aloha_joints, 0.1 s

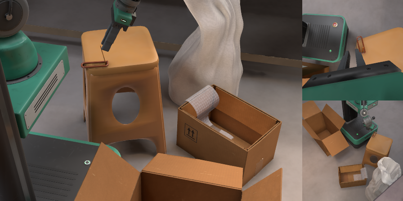R joints 37 25 27 93 -25 55 52, 403 -135 558, -15 42 -90, 94 34 0, 20. Torso joints 272. Camera -799 -585 1385, 75 19 -64, 24 -97 0
[0.639, 0.440, 0.473, 1.615, -0.438, 0.958, 0.903, 0.18, 0.272]

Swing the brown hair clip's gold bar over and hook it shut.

[0.621, 0.454, 0.471, 1.602, -0.448, 0.951, 0.927, 0.18, 0.272]
